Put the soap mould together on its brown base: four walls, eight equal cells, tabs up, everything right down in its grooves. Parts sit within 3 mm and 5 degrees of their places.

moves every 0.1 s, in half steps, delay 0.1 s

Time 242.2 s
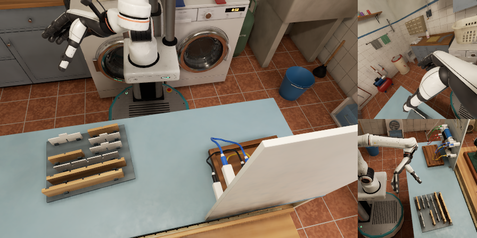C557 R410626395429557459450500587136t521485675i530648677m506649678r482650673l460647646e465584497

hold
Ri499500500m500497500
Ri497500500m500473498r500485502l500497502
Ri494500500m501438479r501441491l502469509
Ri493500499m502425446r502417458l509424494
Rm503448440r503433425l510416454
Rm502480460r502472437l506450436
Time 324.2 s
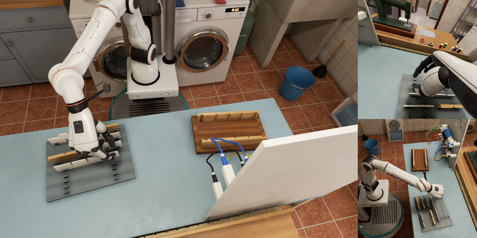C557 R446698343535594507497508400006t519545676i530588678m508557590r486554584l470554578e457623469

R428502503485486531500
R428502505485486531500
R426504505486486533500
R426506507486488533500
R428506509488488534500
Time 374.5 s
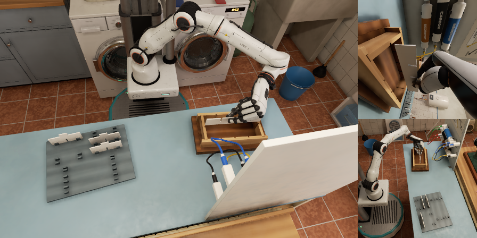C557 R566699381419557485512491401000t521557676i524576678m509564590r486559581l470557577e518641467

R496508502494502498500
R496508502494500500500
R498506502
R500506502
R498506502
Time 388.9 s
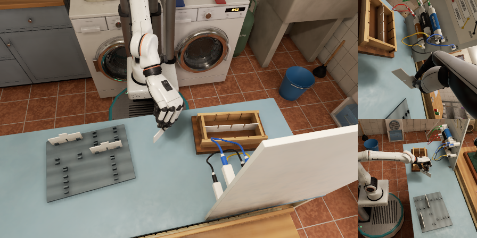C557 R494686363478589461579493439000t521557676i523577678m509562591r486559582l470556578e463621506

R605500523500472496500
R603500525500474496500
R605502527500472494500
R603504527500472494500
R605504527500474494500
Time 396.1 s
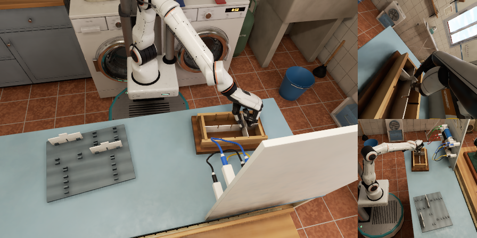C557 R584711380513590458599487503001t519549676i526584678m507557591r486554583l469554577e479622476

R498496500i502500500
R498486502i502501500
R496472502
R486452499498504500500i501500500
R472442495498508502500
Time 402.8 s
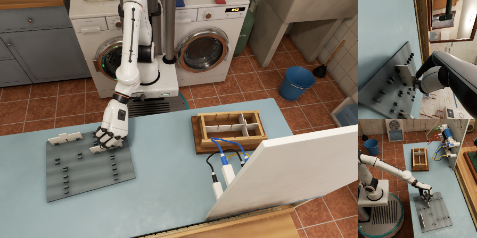C557 R432715359434571475532496405000t522557676i524577678m509562596r486557586l470557577e466619497

Rm500500496r499501496l500501497
Rm500500496l500501497
R500500502m500501496r500502498
hold
Rm500501498r500502498l500501499
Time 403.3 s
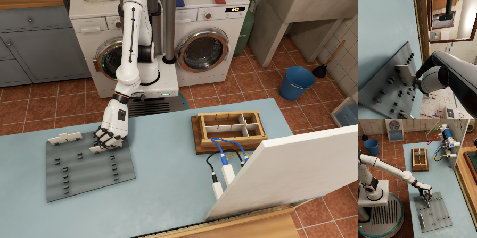C557 R432715359434571475532496405000t522557676i524577678m509563590r486559581l469559573e466619497

hold
hold
Rr499501499l501499503
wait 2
Rl501499503
hold
Rl502499502
hold
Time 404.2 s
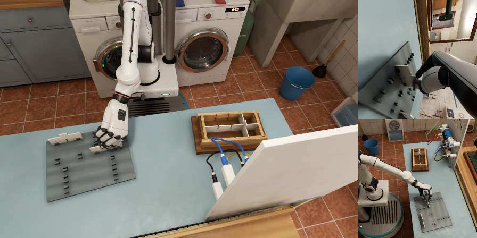C557 R432715359434571475532496405000t522557676i524577678m509564589r485561579l470557576e466619497

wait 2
R500494500
R500488500
R500474502
R500464502
R500452500
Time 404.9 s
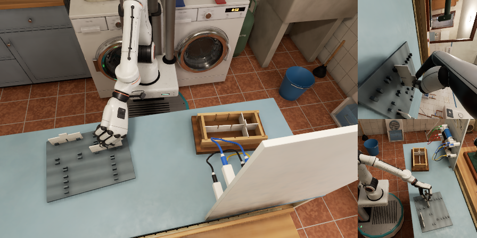C557 R432712359434571475532496405000t522557676i524577678m509564589r485561579l470557576e466620499

R500446500
R502440500500498500500
R510440496500496500500
R537454486502488500500
R565470475504480498500
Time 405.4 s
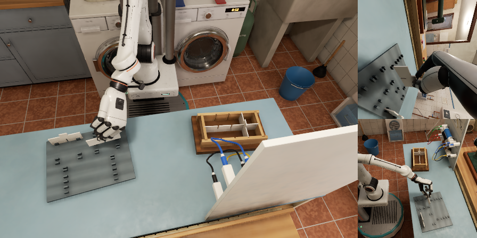C557 R434698358435571473534496406000t522557676i524576678m509564589r485561579l470557576e466620505

R583478470502474498500
R591480472502472498500
R595484478502470498500
R597486482500468498500
R597488490500468496500
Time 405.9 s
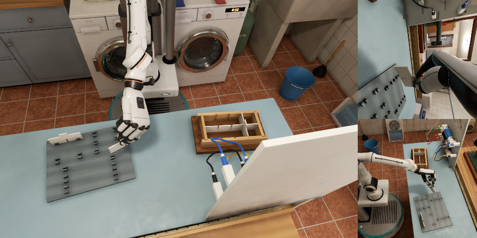C557 R459691350444572459558499418000t522557676i524576678m509564589r485561579l470557576e465620502

R594490496500468496500
R594492502500468496500
R596492508500468496500
R595492514500470496500
R595492520498470494500
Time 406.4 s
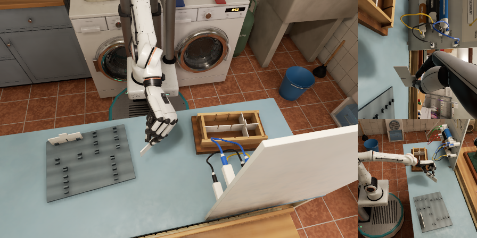C557 R483689348457573446577498436000t522557676i524576678m509564589r485561579l470557576e464620501

R597494526498468494500
R599494532498468494500
R596496536498468494500
R594498540498468494500
R592502544498470494500
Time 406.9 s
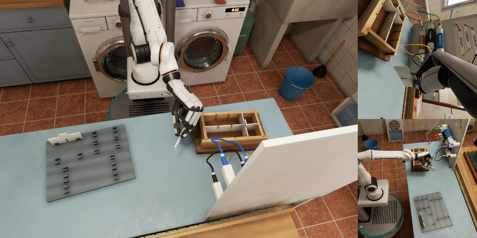C557 R511687355476572435592495461000t522557676i524576678m509564589r485561579l470557577e462620503

R590504548498470494500
R588504550498470494500
R588506554498470492500
R584512554498472492500
R578518552498474492500
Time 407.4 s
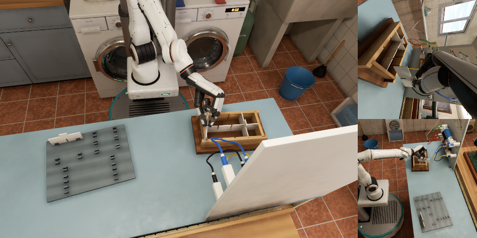C557 R540688369500571429599489489000t522557676i524576678m509564589r485561579l470557577e460620504

R566524545500476492500
R548528536500482494500
R527526521500490496500
R512522511500494496500
hold
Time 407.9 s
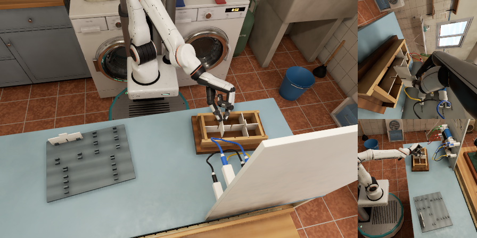C557 R554694377513570429599485504000t522557676i524576678m509564589r485561579l470557577e459620502

R496504502
hold
R498500502
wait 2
R498502500502498502500
R498506500502496504500
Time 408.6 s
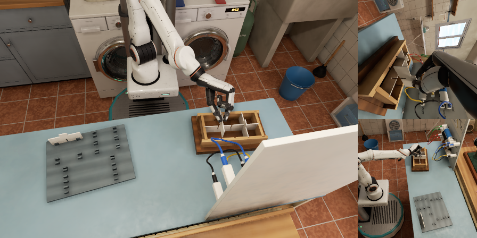C557 R555695378515569430599484505000t522557676i524576678m509564589r485561579l470557577e460620501

R500508500500494504500
R500506502500496504500
R498506502
R498506500500498502500
R498506500
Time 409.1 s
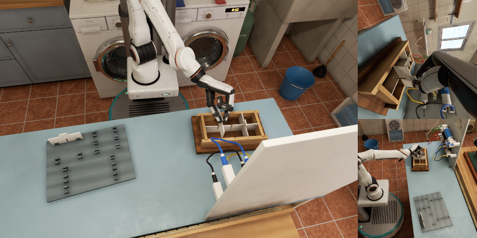C557 R555697378515570431599487509000t522557676i524576678m509564589r485561579l470557577e461620500

R498508500
R498510500
R498510500
R498508502
R498508502
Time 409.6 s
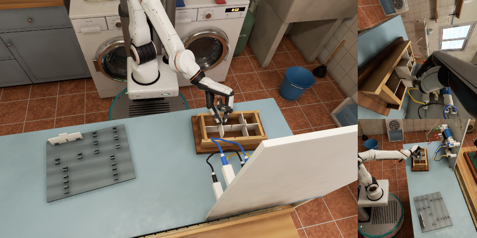C557 R555700378515571431599488509000t522557676i524576678m509564589r485561579l470557577e461620499

R500510502
R498510500
R498508500
R498508500
R498508500
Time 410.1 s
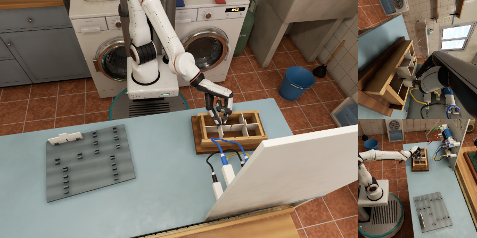C557 R555703378515571431599488509000t522557676i524576678m509564589r485561579l470557577e462620498

R498508502
R498510502
R498510500
R498510500
R498510502
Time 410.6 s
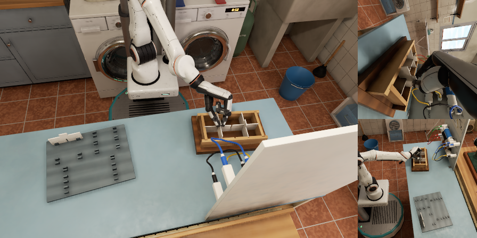C557 R555706378515571431599488509000t522557676i524576678m509564589r485561579l470557577e463619497

R500510502
R500508500
R498508500
R498508500
R498508500
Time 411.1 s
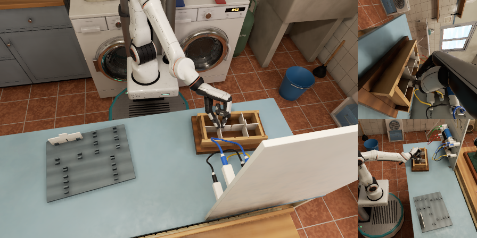C557 R555709378515571431599488509000t522557676i524576678m509564589r485561579l470557577e463619496

R498510500
R498508502
hold
hold
hold
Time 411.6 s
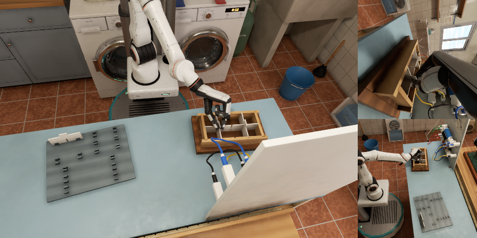C557 R555711378515571431599488509000t521557676i524576678m509564589r485561579l470557577e464619495

Rt499494500i499503500m499497499r500498501l500498500
Rt500495499
Rt501496499i499504500m499497500r500498501l501498500
Rt500492500i499504500m499498501r500498501l501498500
Rt499494501i501504500m499498501r500498501
Rt498497501i501504500m500498501r500498501l501499500
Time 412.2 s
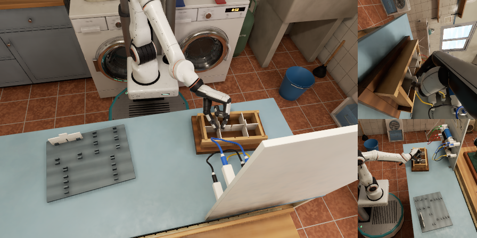C557 R555711378515571431599488509000t521549675i523581677m508560589r486557581l469554577e464619495

Rt499501501i501503500m500498501r500498501
Ri502502501m500498501r500498501
Ri502501500r500498501
hold
Ri502500500
hold
R498498500i502500500
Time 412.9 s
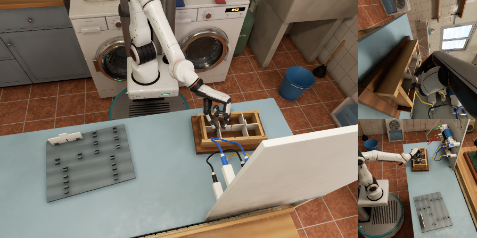C557 R555711378515571431599488509001t520548676i526584678m508557590r486554583l469554577e464619495

R498490500i502500500
R498478500
R494462498i501500500
R484452493502504500500
R461460478502510500500
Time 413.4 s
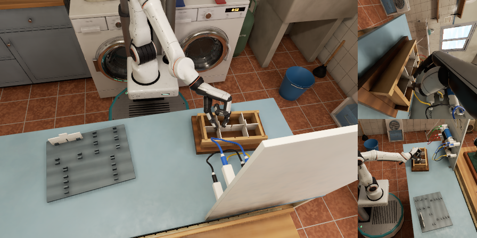C557 R554707378515570431599488510001t520548676i529585678m508557590r486554583l469554577e463619497

R436476463504516500500
R418482454504520500500
R410486452504524500500
R406492454506526502500
R404494458506524502500
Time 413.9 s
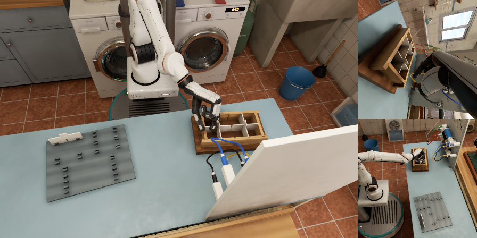C557 R536700368505573432599487494001t520548676i530584678m508557590r486554583l469554577e462620501

R402494462504524502500
R400494463504526502500
R397494467504528502500
R397496471504526502500
R397498477504526502500
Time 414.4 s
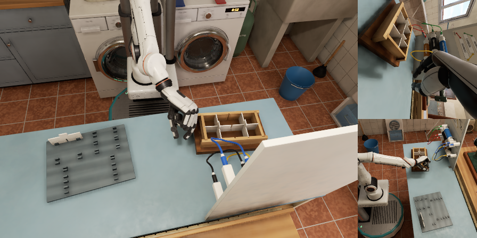C557 R509698358490576436595489471001t520548676i530584678m508557590r486554583l469554577e463620503

R395500479504526502500
R395500483504526502500
R392500487506526500500
R394500491506526500500
R394502493504528500500
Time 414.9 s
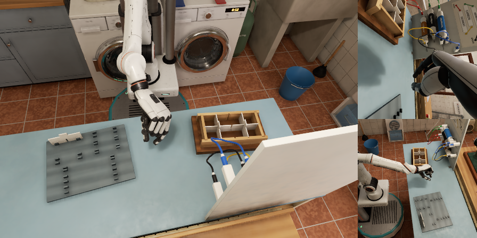C557 R480698354477579444586490450001t520548676i530584678m508557590r486554583l469554577e466620503

R396502497504526500500
R394502501504526502500
R392502505504526502500
R395504509504524500500
R395504511504524500500
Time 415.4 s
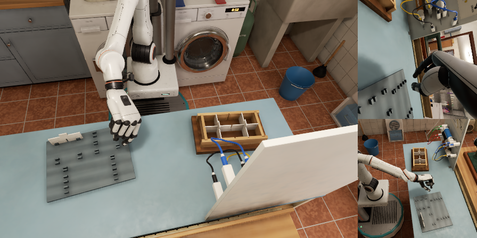C557 R453698354467582453573491433001t520548676i530584678m508557590r486554583l469554577e468620502

R393504513504526500500
R393506515504526500500
R397508519504524500500
R397508521504524500500
R395508523504524500500
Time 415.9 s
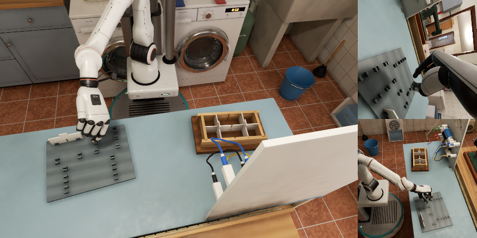C557 R424700358460584464556492418001t520548676i530584678m508557590r486554583l469554577e468620498

R399510523504522500500
R405512524502520500500
R415514524502520500500
R429516523502518500500
R453516516502512500500
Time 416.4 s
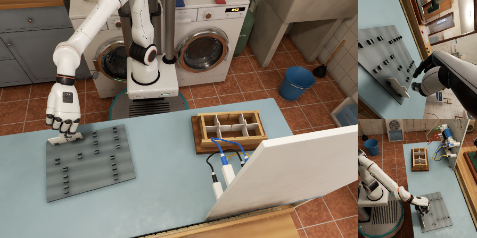C557 R394703366455586476537493407001t520548676i530584678m508557590r486554583l469554577e465619492

R474514509
R490508504
hold
hold
hold
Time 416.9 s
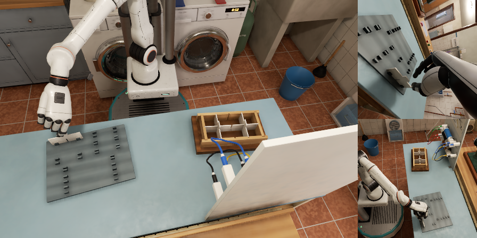C557 R387706369454587479532494405001t520548676i530584678m508557590r486554583l469554577e463619490

hold
hold
R500508500
R500518500502500500500
R500524500
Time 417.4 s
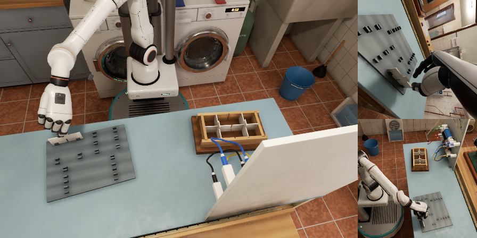C557 R387707369454586479532494405001t520548676i530584678m508557590r486554583l469554577e463619490

R500524500
R500524500
R500520502500500498500
R500516502
R500510500
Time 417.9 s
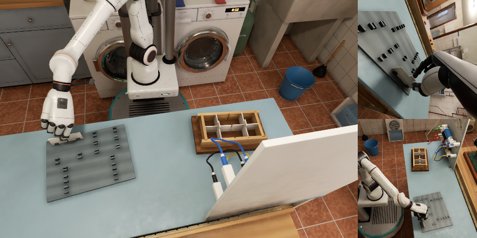C557 R387713368455587480532495405001t520548676i530584678m508557590r486554583l469554577e462620487

hold
R502500500
hold
hold
Rt501502500i495501500m501505515r500503511l501502508
Rt502505500i493498500
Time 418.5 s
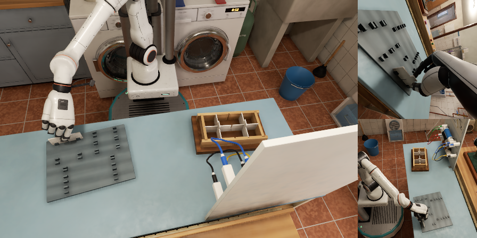C557 R387715368455587480532495405001t520548676i530584678m508557590r486554583l469554577e461620487

Rt501504500
Rt501504500i498497500
Rt500504500i500496500
Ri500496500
Rt500503500i500496500
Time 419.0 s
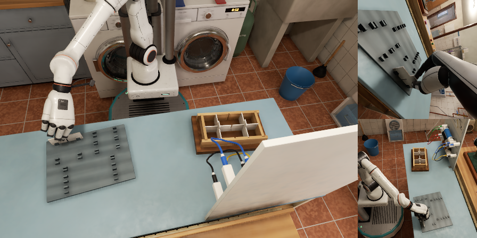C557 R387715368455587480532495405000t521555676i523581678m509562605r486557594l470556585e461620487

Rt500504500i500496500
Rt500502499i500498499
Rt501508497i502491497m500500497r499501497l500500497
R500500502t502514494i503485494m500499495r500500496l501500496
Rt502516494i503484494m500500495r500500496
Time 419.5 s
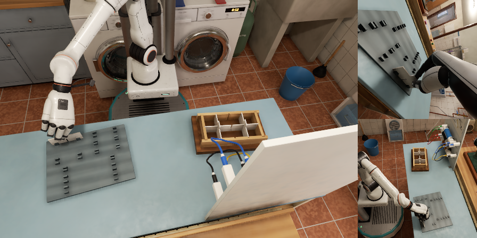C557 R387715368455587480532495405000t522557676i523578678m509562603r486557592l470556583e461620487

Rm500500495r500500496l501501496
Rt501515495m500500496r500500496
Rm500500496r500501496l501501497
Rm500500496r500501496l500501497
Rm500500496l501499501
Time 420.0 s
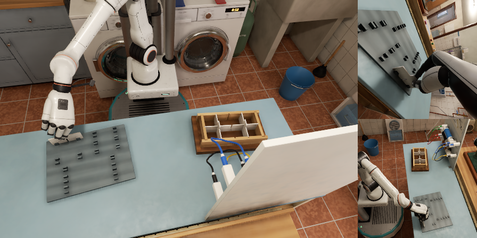C557 R387715368455587480532495405000t522558676i524577678m509562597r486557586l470557578e461620487

hold
hold
Rl501499501
hold
Rl502499501
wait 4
R500492500
R500484500
R502470502
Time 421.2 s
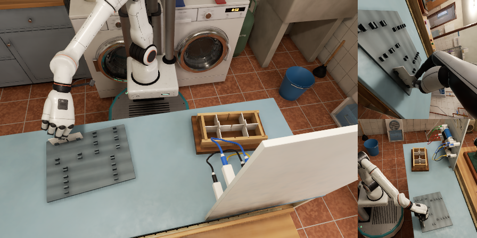C557 R387715368455587480532495405000t522558676i524577678m509562593r487558584l471555579e461620487

R504454500500498500500
R520444495500494500500
R538442492502492500500
R561444487502488500500
R577454483500482498500
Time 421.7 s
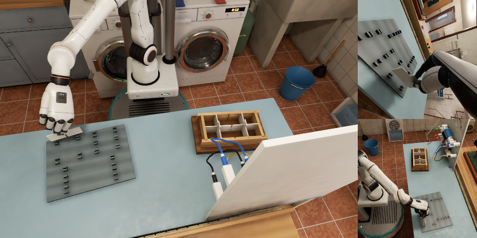C557 R392702367455587479535495406000t522558676i524577678m509562593r487558584l471555579e464619491

R589462482500480498500
R595468484500478496500
R599472486500478496500
R601474487502478496500
R603478489502476496500
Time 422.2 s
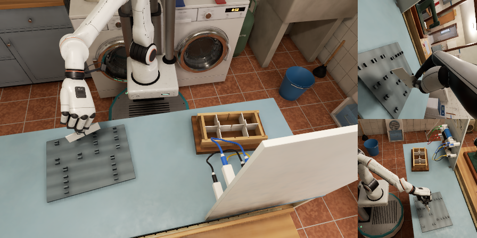C557 R416692362461587471552495415000t522558676i524577678m509562593r487558584l471555579e468620497

R605482491500476496500
R602484495500476496500
R602486497500476498500
R606486499500474498500
R606488501500474496500
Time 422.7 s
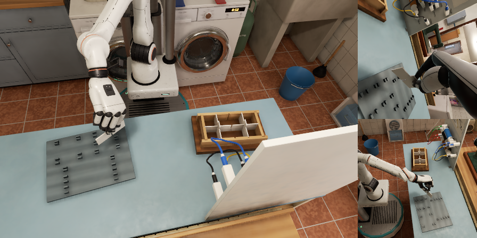C557 R445687359468588465569496428000t522558676i524577678m509562593r487558584l471555579e468620502

R606490503500476496500
R604492505500476496500
R604492509500476496500
R604494511500476496500
R604494513500476498500
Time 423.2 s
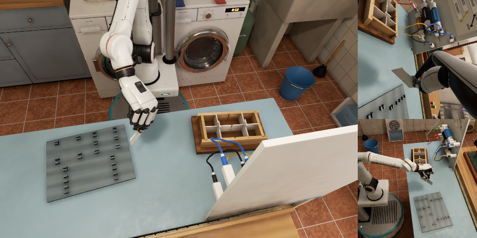C557 R474685360477588459583496445000t522558676i524577678m509562593r487558584l471555579e466620504

R606496513500476498500
R603498515500476496500
R601500517498476496500
R603500521498476496500
R603500523500476498500
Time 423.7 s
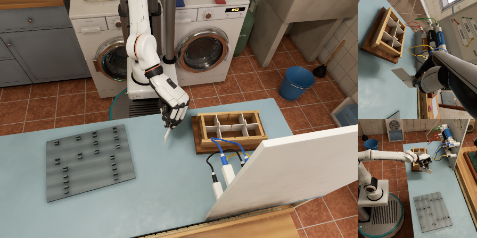C557 R504684363487588455593496464000t522558676i524577678m509562593r487558584l471555579e464620502

R603502523500476498500
R603504523498478496500
R603506525498478496500
R601506527498478496500
R599510526498478496500
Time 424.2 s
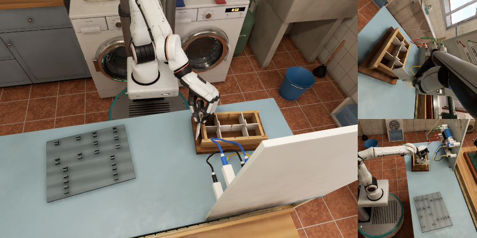C557 R530684368495588453598496482000t522558676i524577678m509562593r487558584l471555579e464619496

R599512528498478498500
R593516528498480498500
R589520528498480496500
R577526523498482496500
R561530519498486496500
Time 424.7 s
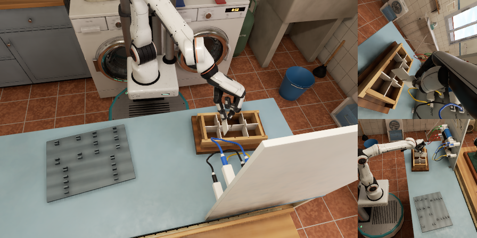C557 R560689376505587451600496503000t522558676i524577678m509562593r487558584l471555579e468619489

R538526512
R518522507
R502512502500498498500
hold
hold
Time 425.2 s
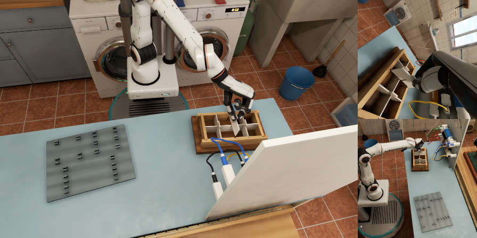C557 R569695379509587451599495509000t522558676i524577678m509562593r487558584l471555579e471620485

R498498500500500498500
hold
hold
hold
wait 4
R496500500500502498500
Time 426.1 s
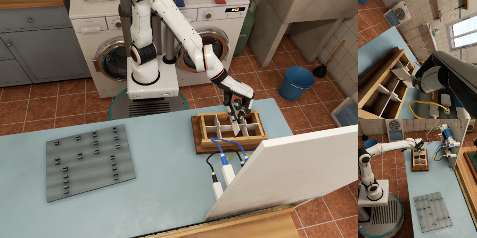C557 R570695379510587451599494510000t522558676i524577678m509562593r487558584l471555579e471620485

R496504500500504494500
R496508500502506490500
R498508500502506490500
R498508500500504492500
R498506500
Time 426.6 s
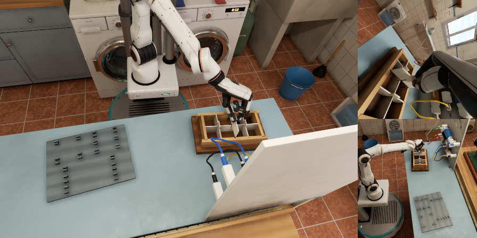C557 R569697378513587452599488505000t522558676i524577678m509562593r487558584l471555579e470620486

R498506500
R498506502
R498508502
R498508502
R498510502
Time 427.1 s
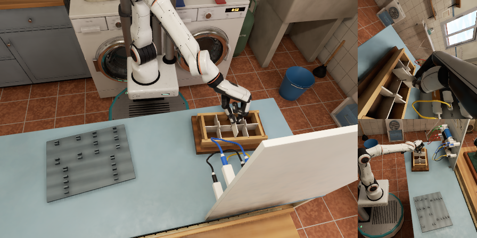C557 R569699378514586451599487505000t522558676i524577678m509562593r487558584l471555579e470620486

R498508500
R498508500
R498510502
R498510502
R498508502
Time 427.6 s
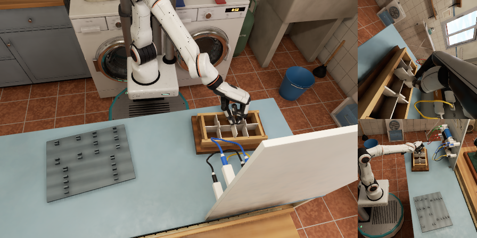C557 R569703379514586451599487505000t522558676i524577678m509562593r487558584l471555579e470620485

R496508500
R496510500
R498510500
R498508502
R498508502
